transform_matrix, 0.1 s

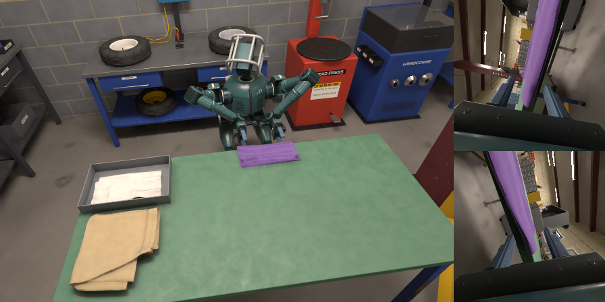R 507 -115 827, 100 -3 0, 0 -2 100, 55. L 517 84 819, 100 -4 1, 1 0 -100, 56. Base. Camera 1589 -351 1823, -72 9 -69, 17 98 -5
right matrix: 0.026 -0.003 1.000 0.507 1.000 -0.018 -0.026 -0.115 0.018 1.000 0.003 0.827; gripper: 0.055
left matrix: -0.042 0.007 0.999 0.517 -0.999 0.002 -0.042 0.084 -0.002 -1.000 0.007 0.819; gripper: 0.056
base: 0.000 0.000 0.000

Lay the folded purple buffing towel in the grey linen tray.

right matrix: 0.026 -0.003 1.000 0.512 0.999 -0.018 -0.026 -0.115 0.018 1.000 0.002 0.827; gripper: 0.054
left matrix: -0.051 0.007 0.999 0.523 -0.999 0.002 -0.051 0.084 -0.003 -1.000 0.007 0.819; gripper: 0.053
